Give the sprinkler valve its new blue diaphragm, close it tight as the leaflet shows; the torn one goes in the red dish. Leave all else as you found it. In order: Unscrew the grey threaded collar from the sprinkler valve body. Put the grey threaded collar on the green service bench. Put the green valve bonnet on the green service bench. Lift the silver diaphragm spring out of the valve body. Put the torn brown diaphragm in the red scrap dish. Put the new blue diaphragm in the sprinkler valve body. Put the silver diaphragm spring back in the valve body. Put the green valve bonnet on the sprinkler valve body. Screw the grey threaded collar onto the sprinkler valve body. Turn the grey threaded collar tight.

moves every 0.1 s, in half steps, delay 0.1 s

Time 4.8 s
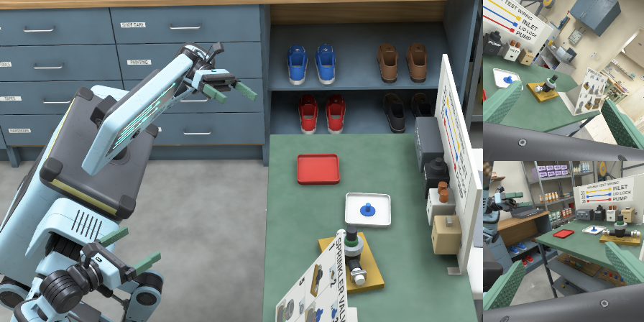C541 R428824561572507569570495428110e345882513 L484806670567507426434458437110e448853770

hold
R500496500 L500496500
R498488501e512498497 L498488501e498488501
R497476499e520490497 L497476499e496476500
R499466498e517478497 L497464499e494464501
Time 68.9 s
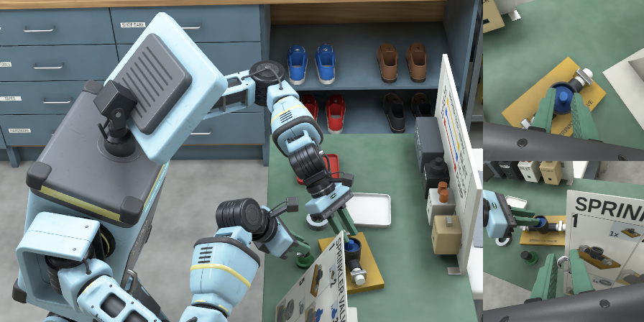C541 R519822553561575527541500409018e460802468 L548850586546577455430500429022e502802685

R535550569500524500500e557512575 L508472571500488500500
R535550569500524500500 L519480583500484500500
R533550570501524498500 L525484590500482500500
R533550570500524500500 L526486593500480500500
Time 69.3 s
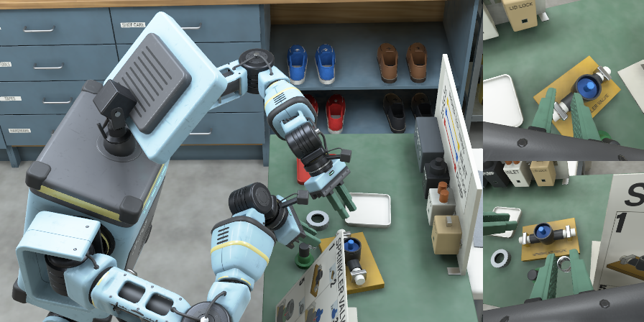C541 R527833569565575516523500403018e472806485 L552845604551577460438500421022e494800696

R532548567500524500500 L526486593500480500500e461488548
R531548564500524500500 L526486593500482500500
R525542554498520499500 L526486593500482500500
R520528541499514497500 L525486590500480500500
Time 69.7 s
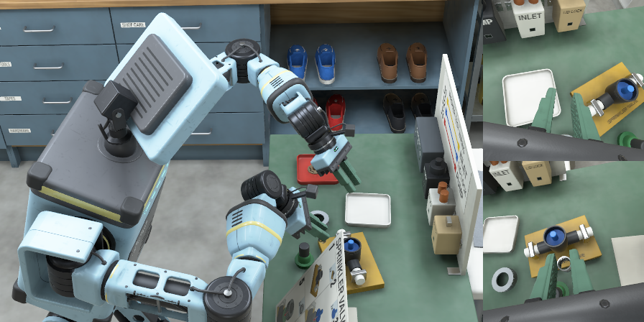C541 R533843582566575504506500400018e479811505 L557841624556576468450500413022e485799707

R511516523501508498500 L519488574502484501500
L514490554502488501500
L508494529
L504500511
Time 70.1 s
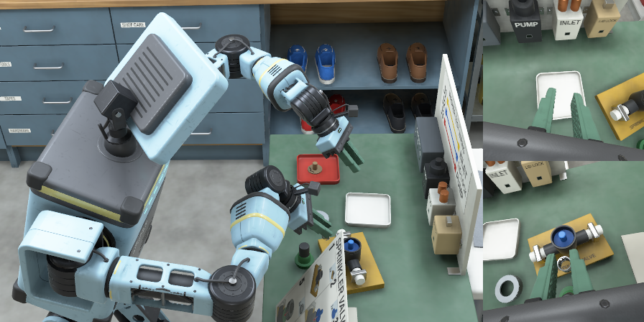C541 R535845585567574502502500400018e480812509 L560839636558577473459500409022e480799711

hold
hold
R524502501 L500500500
R549504500
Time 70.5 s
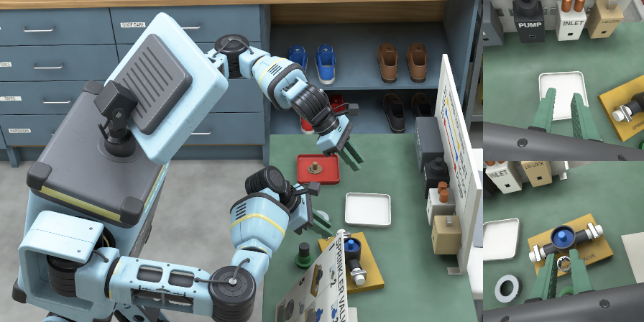C541 R537845586567574502503500400018e480812509 L560839637558577474459500409022e480799711

R564504500
R564504500
R544510501500498500500
R520516501
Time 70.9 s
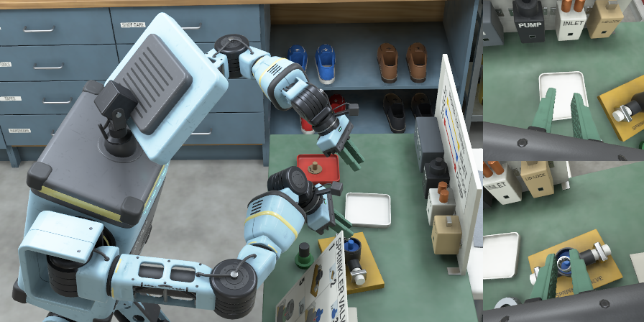C541 R549846586567574502503500400018e480811514 L561839637558577474459500409022e480799711

R506512501500500500500
hold
hold
hold
R500502500
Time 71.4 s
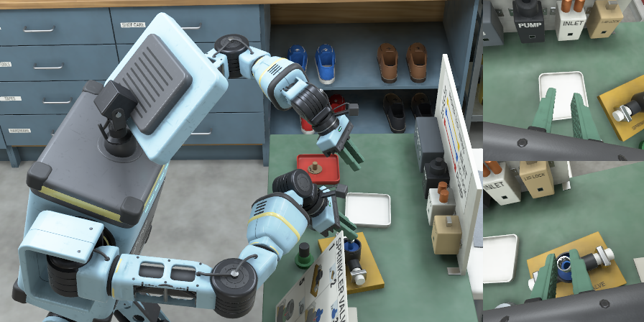C541 R550848586567574502503500400018e480812514 L561839637558577474459500409022e480799711

R501506498
R500510500
R500510500
R500510500
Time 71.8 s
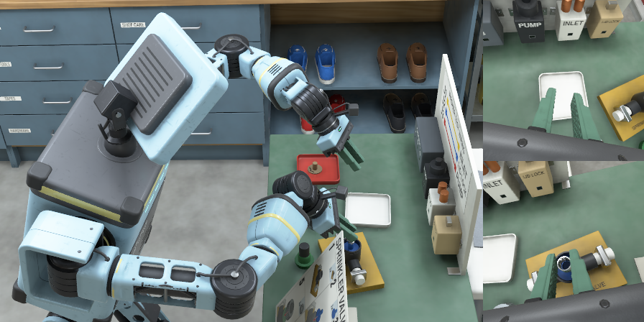C541 R550849586567574502503500400018e480813514 L561839637558577474459500409022e480799711

R500510500
R500510500
R500510500
R500510500
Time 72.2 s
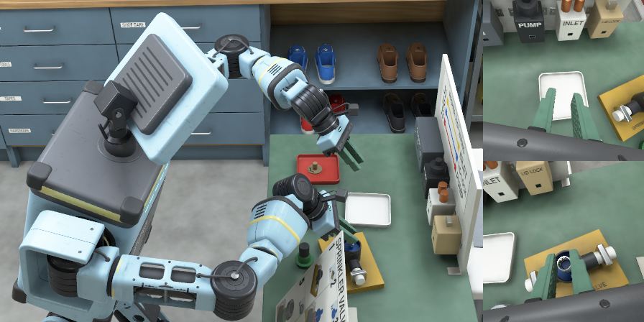C541 R550852586567574502503500400018e480814514 L561839637558577474459500409022e480799711

R500510500
R500510500e498498499
R500510500
R500510500
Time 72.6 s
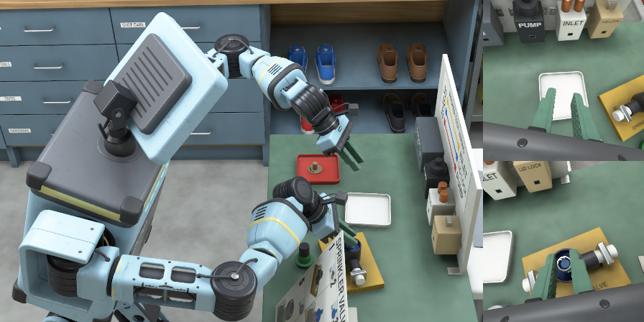C541 R550853586567574502503500400018e480814515 L561839637559577474459500409022e480798711

R498512499
R500508500
hold
hold
R500504500
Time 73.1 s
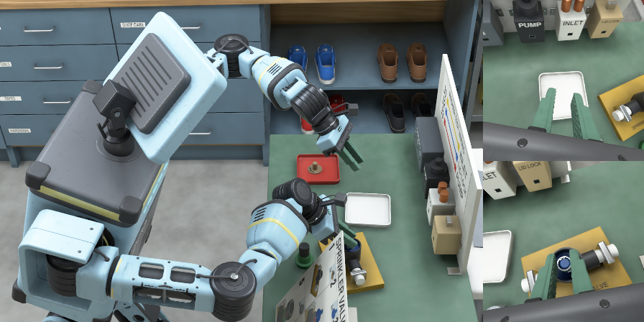C541 R550854586567574502503500400018e480815515 L560839637558577474459500409022e480798711

R500502500499500502513
hold
hold
hold
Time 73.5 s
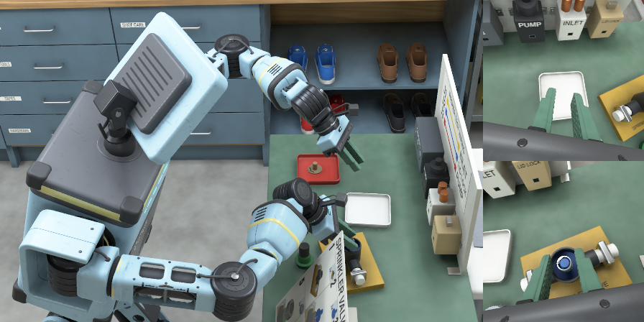C541 R550855586567575502503500400031e480815515 L561839637558577474459500409022e480798711

R498496499
R487482498
R474466498500498500523
R459458502502492501500
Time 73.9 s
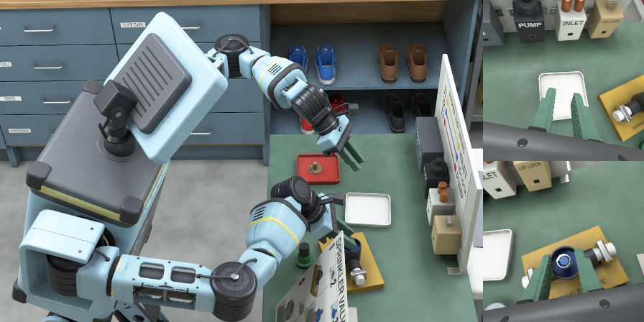C541 R547851586567574502504500400037e480813513 L561839637558577474459500409022e480798711

R448464501502486501500
R439482501500478500500
R437504502499470502500
R434518503499466502500
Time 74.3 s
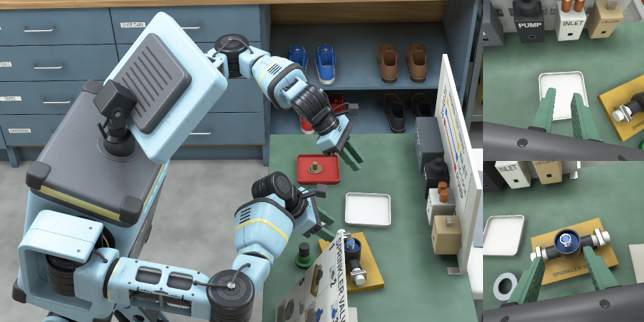C541 R534847586565575513520500402054e478813504 L560839637558577474459500409022e480798711

R434522503499466502500
R435524501499466502500e483508454
R437524500499468502500
R448518501499474502500
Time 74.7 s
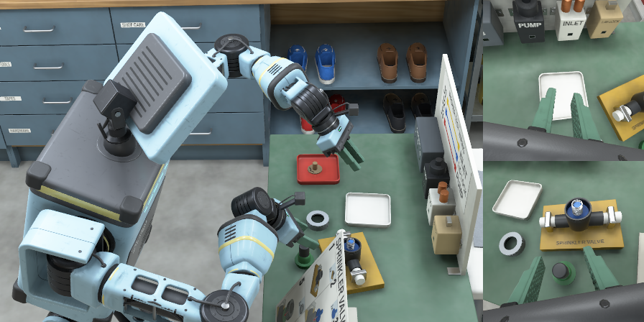C541 R520851586559575529544500410054e475815494 L560839637558577474459500409022e480798711

R463514502499482502500
R481506502500490500500
hold
hold
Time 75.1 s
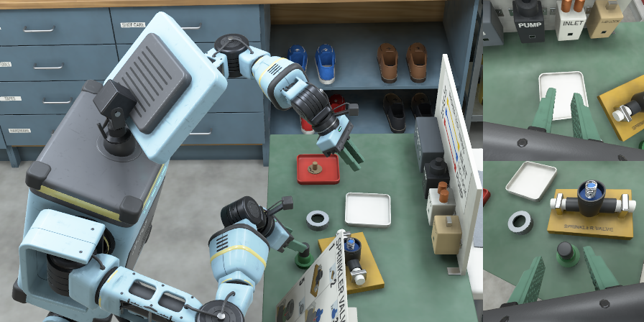C541 R515853586556575534552500414054e473816491 L561839637558577474459500409022e480798711

hold
R516514508
R529526514
R529534514499500502500
R522534511
